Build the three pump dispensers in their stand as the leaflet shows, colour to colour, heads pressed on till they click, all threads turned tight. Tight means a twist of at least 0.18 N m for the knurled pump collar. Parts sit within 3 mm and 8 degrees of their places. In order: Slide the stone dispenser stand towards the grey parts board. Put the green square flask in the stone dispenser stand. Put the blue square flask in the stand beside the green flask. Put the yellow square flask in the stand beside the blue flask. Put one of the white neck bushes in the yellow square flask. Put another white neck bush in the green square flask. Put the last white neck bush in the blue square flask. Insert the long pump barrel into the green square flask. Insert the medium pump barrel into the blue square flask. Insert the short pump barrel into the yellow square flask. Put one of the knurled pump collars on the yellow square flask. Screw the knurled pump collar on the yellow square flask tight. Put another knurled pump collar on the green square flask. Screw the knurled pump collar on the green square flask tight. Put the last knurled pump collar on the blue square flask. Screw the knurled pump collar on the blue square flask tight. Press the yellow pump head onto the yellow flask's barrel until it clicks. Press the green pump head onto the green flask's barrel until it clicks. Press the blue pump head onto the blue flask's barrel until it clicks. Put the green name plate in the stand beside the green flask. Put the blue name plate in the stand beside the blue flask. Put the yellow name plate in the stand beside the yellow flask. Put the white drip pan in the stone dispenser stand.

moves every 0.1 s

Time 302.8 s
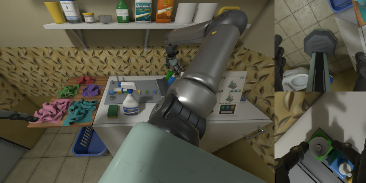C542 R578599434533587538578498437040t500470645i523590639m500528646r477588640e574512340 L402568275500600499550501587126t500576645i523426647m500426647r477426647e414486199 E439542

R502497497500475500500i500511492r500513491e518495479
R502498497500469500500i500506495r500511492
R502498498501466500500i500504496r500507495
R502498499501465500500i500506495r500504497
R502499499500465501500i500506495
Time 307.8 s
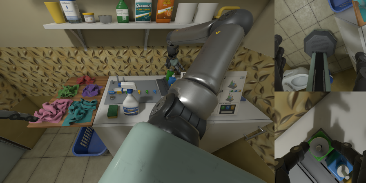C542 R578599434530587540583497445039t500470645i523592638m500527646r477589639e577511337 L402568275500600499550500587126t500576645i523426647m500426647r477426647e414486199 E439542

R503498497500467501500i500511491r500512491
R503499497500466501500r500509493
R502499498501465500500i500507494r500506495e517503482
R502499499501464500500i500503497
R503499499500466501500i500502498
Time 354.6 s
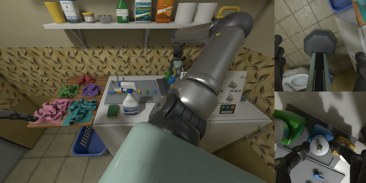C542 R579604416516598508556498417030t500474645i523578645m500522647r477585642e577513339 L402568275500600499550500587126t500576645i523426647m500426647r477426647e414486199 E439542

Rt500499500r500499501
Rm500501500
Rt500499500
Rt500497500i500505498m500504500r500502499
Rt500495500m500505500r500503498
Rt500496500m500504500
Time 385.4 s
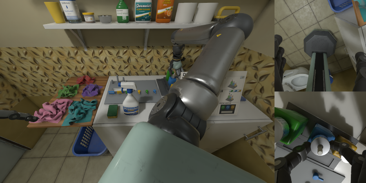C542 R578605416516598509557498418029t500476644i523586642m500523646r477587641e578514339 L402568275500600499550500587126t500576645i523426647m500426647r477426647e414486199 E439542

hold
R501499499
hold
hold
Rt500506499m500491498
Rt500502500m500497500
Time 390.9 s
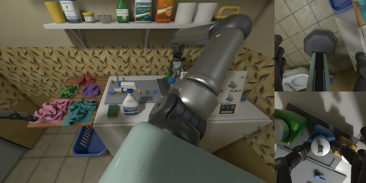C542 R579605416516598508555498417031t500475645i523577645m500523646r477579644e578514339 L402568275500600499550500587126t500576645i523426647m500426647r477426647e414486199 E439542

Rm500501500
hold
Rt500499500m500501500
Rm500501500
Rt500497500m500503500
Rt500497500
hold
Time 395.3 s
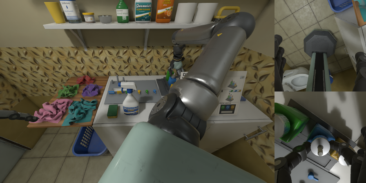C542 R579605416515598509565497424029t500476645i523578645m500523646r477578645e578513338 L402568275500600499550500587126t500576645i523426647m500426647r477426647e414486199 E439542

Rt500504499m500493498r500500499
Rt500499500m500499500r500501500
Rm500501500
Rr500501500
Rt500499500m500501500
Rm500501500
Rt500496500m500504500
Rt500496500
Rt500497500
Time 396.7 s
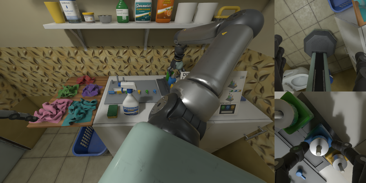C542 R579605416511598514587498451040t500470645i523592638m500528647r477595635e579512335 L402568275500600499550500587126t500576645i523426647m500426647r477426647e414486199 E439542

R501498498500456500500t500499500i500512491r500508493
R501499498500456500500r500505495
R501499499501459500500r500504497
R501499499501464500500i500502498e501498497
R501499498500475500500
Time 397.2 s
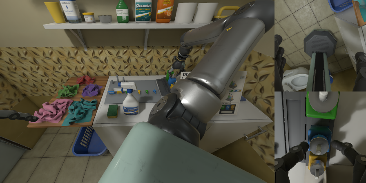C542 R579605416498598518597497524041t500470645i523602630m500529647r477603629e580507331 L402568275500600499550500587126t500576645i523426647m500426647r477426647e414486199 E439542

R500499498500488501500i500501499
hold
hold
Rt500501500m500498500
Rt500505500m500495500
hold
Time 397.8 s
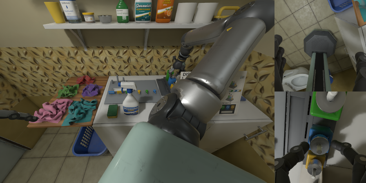C542 R579605416497598517596498529036t500472645i523603629m500526647r477602630e580507330 L402568275500600499550500587126t500576645i523426647m500426647r477426647e414486199 E439542

Rt500505500m500495500
Rt500505500m500495500
Rt500499500m500498500
Rt500508498i500498502m500487496r500499501
Rt500517494i500494505m500475490r500496503
R501499499500501500500t500524491m500467484r500493506
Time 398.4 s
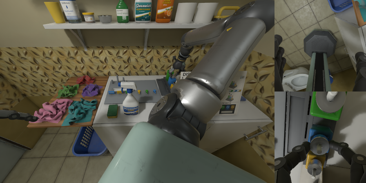C542 R579605416497598517596498529029t500475645i523601631m500521646r477601631e580507330 L402568275500600499550500587126t500576645i523426647m500426647r477426647e414486199 E439542

R501499499500506499500t500523491i500494505r500494505
R500500498500511499500t500523491i500494505m500467484r500494505
R499500498500515500500i500493505r500493505
R500500498500517500500i500493505r500494504
R500500499500518500500
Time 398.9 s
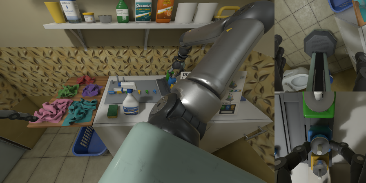C542 R579605416501598517600497508028t500476644i523591639m500521646r477591639e580508331 L402568275500600499550500587126t500576645i523426647m500426647r477426647e414486199 E439542

R500500499500518500500i500494503r500496503
R500499498500518500500i500496502r500495503
R500499498500518500500i500496502r500496502
R500500499500518500500i500495503r500499500
R500500499500518500500i500495503r500499501
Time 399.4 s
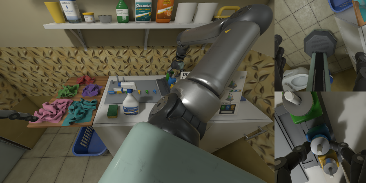C542 R579605416506598516597497477028t500476644i523585642m500521646r477585642e580509333 L402568275500600499550500587126t500576645i523426647m500426647r477426647e414486199 E439542

R500499499500518500500r500496502
R501500499500518500500r500497501
R501500499500518500500r500501499e499508507
R500500499500518500500r500499500
R500500499500518500500r500497501
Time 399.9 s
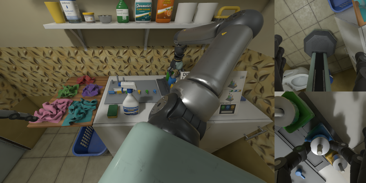C542 R578605416512598513582497443027t500476644i523580645m500521646r477584643e579512336 L402568275500600499550500587126t500576645i523426647m500426647r477426647e414486199 E439542

R501500499500518500500
R501500499500514500500r500496502
R500499498500496500500
hold
R501499498
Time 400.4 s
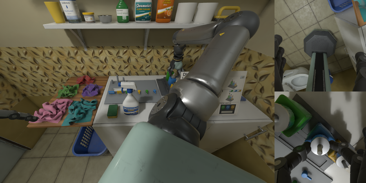C542 R578605416513598511576497435027t500476644i523580645m500521646r477578645e579512336 L402568275500600499550500587126t500576645i523426647m500426647r477426647e414486199 E439542

hold
hold
R500499499500504500500
R500500499500508500500
R501500499501511500500
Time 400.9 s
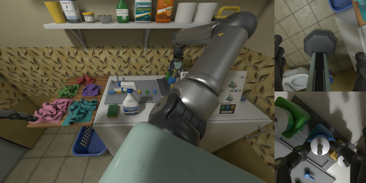C542 R578605416514598510571497429027t500476644i523580645m500521646r477578645e578513337 L402568275500600499550500587126t500576645i523426647m500426647r477426647e414486199 E439542

R501500499501514500500
R501500499500513500500
R501500499500511500500
R501500499500507500500
hold
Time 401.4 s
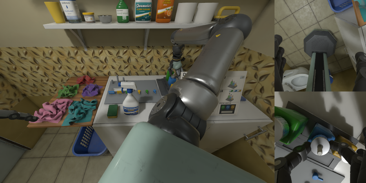C542 R578606416516598508558497419027t500476644i523580645m500521646r477578645e577514339 L402568275500600499550500587126t500576645i523426647m500426647r477426647e414486199 E439542

hold
Rt500512497m500482494
Rt500501500m500499500
Rt500499500m500501500
hold
R501499498t500499500
Rm500501500
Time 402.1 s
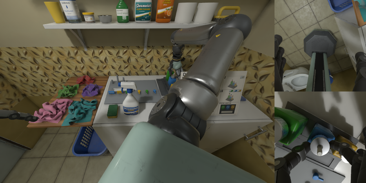C542 R578606416516598508557497418032t500474645i523580645m500524646r477578645e577514339 L402568275500600499550501587126t500576645i523426647m500426647r477426647e414486199 E439542

Rt500495500i500501499m500505500r500502499
Rt500492500i500511493m500509500r500513493
Rt500491500i500513492m500507500r500516491
Rt500496500i500515490r500515491
Ri500512491m500501500r500512491
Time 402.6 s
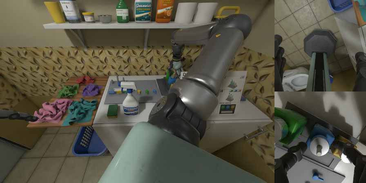C542 R578606416516598508557497418047t500466645i523594636m500532646r477594636e577514339 L402568275500600499550500587126t500576645i523426647m500426647r477426647e414486199 E439542

Ri500509493r500509492
R500499499500498500500i500506495r500507494
R501498499500494500500
R501498498500489500500
R501498498500484500500i500501499
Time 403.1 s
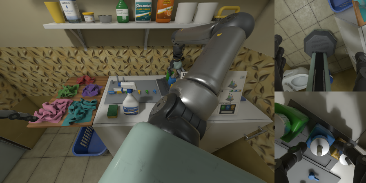C542 R578605416515598510567497425047t500466645i523602630m500532646r477602629e578513338 L402568275500600499550500587126t500576645i523426647m500426647r477426647e414486199 E439542

R500498498500482500500
R500498498501481501500
R501499498501481501500
R501499498500482500500
R501498499500482500500e502499497
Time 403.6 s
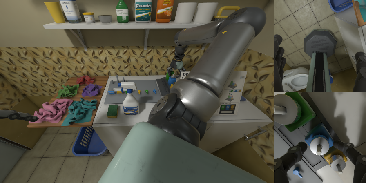C542 R578605416510598514589498454047t500466645i523602629m500532646r477602629e579510334 L402568275500600499550500587126t500576645i523426647m500426647r477426647e414486199 E439542

R500499499500482500500
R500499499500481500500
R501499498500481500500
R501498498501482500500
R501498498501482500500
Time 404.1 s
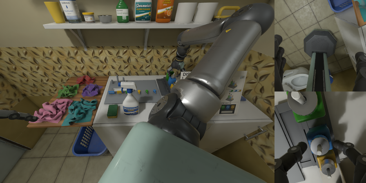C542 R578605416505598517599498487047t500466645i523602629m500532646r477602629e580509332 L402568275500600499550500587126t500576645i523426647m500426647r477426647e414486199 E439542

R501494498500484500500
R501485499500487500500
R499477498500492501500
R497472494500499501500
R492478485499506502500e503492489
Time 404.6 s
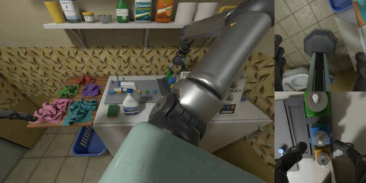C542 R577595415501599517600498501047t500466645i523602629m500532646r477602629e579503328 L402568275500600499550501587126t500576645i523426647m500426647r477426647e414486199 E439542

R482492473498512504500
R476501469498516506500
R473502471498517506500
R472500477497518505500
R471499486497518504500
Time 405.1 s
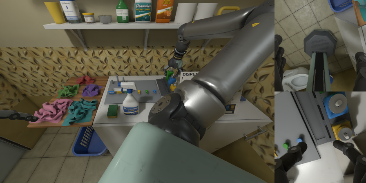C542 R565596402497599514596506474047t500466645i523602629m500532646r477602629e585503321 L402568275500600499550500587126t500576645i523426647m500426647r477426647e413486200 E439542

R470497494497518503500
R470496499497518503500
R470496501498518503500
R471495502498518502500
R471495502497518502500
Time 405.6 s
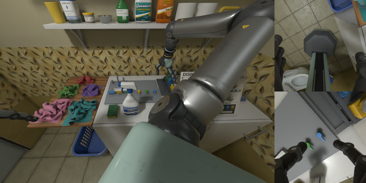C542 R548594401497599511581509442047t500466645i523602629m500532646r477602629e582506327 L402568275500600499550501587126t500576645i523426647m500426647r477426647e414486199 E439542

R470495502497518502500
R470495502498518502500e485499515
R470494501498518502500e483497514
R470494501498518503500e482497514
R470495502498518503500e481495513
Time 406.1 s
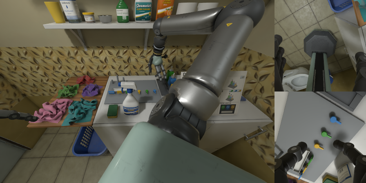C542 R530591403496600507553508416047t500466645i523602629m500532646r477602629e574505335 L402568275500600499550501587126t500576645i523426647m500426647r477426647e414486199 E439542

R472496501498518502500e482498514
R474497500498518502500e484501514
R477500500498518502500e484498510
R480503499498519502500e486499509
R484505497498519501500
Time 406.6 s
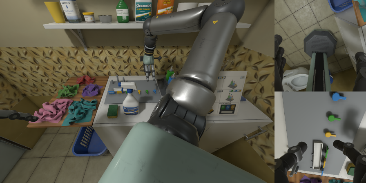C542 R517592404495600505520505402047t500466645i523602629m500532646r477602629e565504341 L402568275500600499550501587126t500576645i523426647m500426647r477426647e414486199 E439542

R488508495499518501500
R491511494499518500500
R493513493498518500500
R493514493498518500500e496507508
R493514494498518500500e493501505
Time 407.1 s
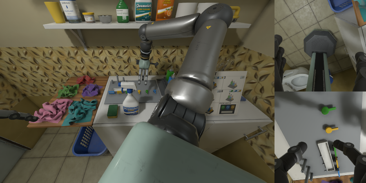C542 R512599401497600503485502401047t500466645i523602629m500532646r477602629e564509345 L402568275500600499550501587126t500576645i523426647m500426647r477426647e414486199 E439542

R493513493498519500500e494504506
R494513493499518500500e497510508
R494514493499518500500e498512509
R494513494498518500500
R494513494498518500500
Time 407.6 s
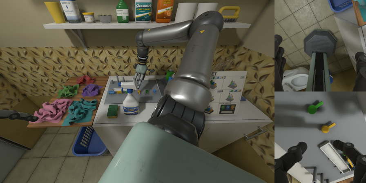C542 R508607399498600500452499412047t500466645i523602629m500532646r477602629e562513349 L402568275500600499550500587126t500576645i523426647m500426647r477426647e414486199 E439542

R494513493498518500500
R493515493498519500500
R493516494499519500500
R495519494499514500500e495507506
R498522496499508500500e493503505
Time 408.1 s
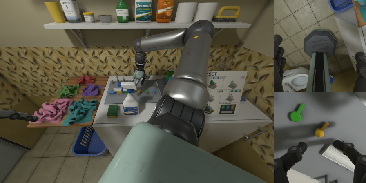C542 R505617396499600498427498431047t500466645i523602629m500532646r477602629e561519353 L402568275500600499550500587126t500576645i523426647m500426647r477426647e414486199 E439542

R500517497e496505504
R500508498e499504502
hold
hold
hold
R501506499500501501500t500503500m500497500
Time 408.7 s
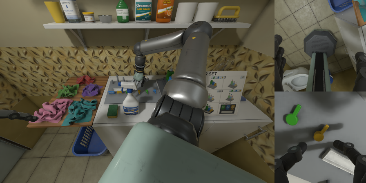C542 R505621396498600498427497432047t500466645i523602629m500532646r477602629e560520354 L402568275500600499550500587126t500576645i523426647m500426647r477426647e414486199 E439542

R501513500501503501500t500505500m500495500
R501515500
R501514499m500495499
R501513499t500511497i500497503m500483495r500496504
R500512498t500501500i500501500m500498500r500501500
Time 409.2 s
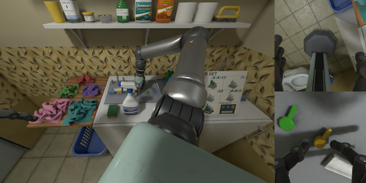C542 R505628396498600498425497434037t500471645i523602629m500525646r477602629e560525356 L402568275500600499550501587126t500576645i523426647m500426647r477426647e414486199 E439542

R500507498m500504502
Ri500501499
hold
Rm500502500
Ri500502498
hold
Rt500503501i500502498m500495500r500501499
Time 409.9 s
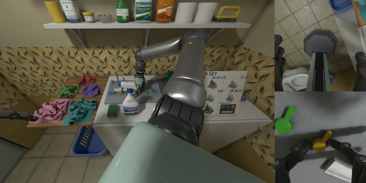C542 R505631396498600499425497434037t500472645i523601631m500527647r477602630e560526356 L402568275500600499550500587126t500576645i523426647m500426647r477426647e414486199 E439542

Rt500504500
Rt500505500m500495500
Rt500505500m500494500
Rt500505500m500494500
Rt500505500m500494500
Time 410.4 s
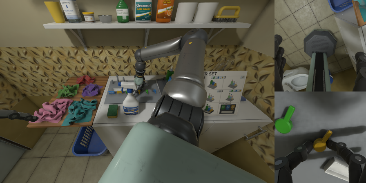C542 R505631396498600499425497434022t500478645i523600632m500518647r477601631e560526356 L402568275500600499550500587126t500576645i523426647m500426647r477426647e414486199 E439542

Rt500505500m500494500
Rt500502499m500495498
Rt500507497i500500499m500488495r500499501
Rt500511495i500497503m500482491r500496504
R501493499t500513495i500494505m500481492r500493506
R501482499t500513495i500494504r500492506
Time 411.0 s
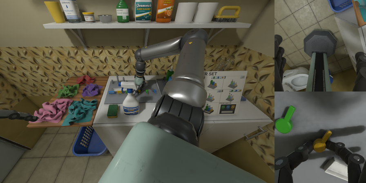C542 R505630396498600498425497434018t500480644i523596635m500516646r477598634e560525356 L402568275500600499550501587126t500576645i523426647m500426647r477426647e414486199 E439542

R505472499500503500500i500494504r500494505
R512467499500509500500i500495503r500494504
R518465499500514500500i500493504r500494504
R521465500500517500500
R523466501500518500500i500493504r500495503
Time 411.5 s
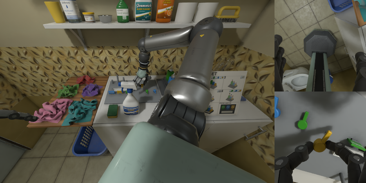C542 R511613397497600499414497450018t500480644i523586641m500516646r477588640e566516349 L402568275500600499550500587126t500576645i523426647m500426647r477426647e414486199 E439542

R523465501500518500500i500494503
R523465501500518500500
R523466500499518500500i500496502r500498501e503476482
R524469500499518500500e499474481
R527472501500518499500
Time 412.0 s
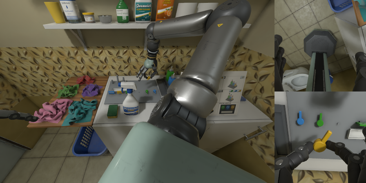C542 R524595398497600500402497482018t500480644i523580644m500516646r477584643e570505338 L402568275500600499550500587126t500576645i523426647m500426647r477426647e414486199 E439542

R530478502500518500500i500498501r500498501
R534483502500518500500
R536490502500518500500
R538494502500518499500
R540498502499518499500r500498501
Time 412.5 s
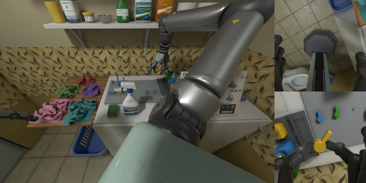C542 R542587399497600501402497517018t500480644i523578645m500516646r477583643e576502331 L402568275500600499550500587126t500576645i523426647m500426647r477426647e414486199 E439542

R540500502500518500500e507500493
R540502502500518500500e504495491
R541504502500519500500e503497494
R541505502500519500500
R540508502500518500500
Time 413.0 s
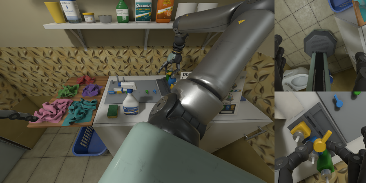C542 R565589401497600502414497550018t500480644i523578645m500516646r477581644e579502327 L402568275500600499550500587126t500576645i523426647m500426647r477426647e414486199 E439542

R538510502500517499500
R538511502500518499500
R530512500500515500500
R516514496501510500500
R506512495501505499500
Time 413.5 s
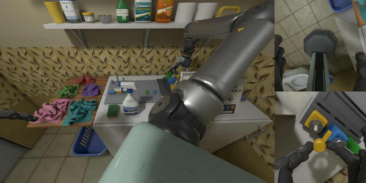C542 R581597402498600502431497573018t500480644i523578645m500516646r477581644e584508326 L402568275500600499550500587126t500576645i523426647m500426647r477426647e413486199 E439542

hold
hold
hold
R500499498
R499500497
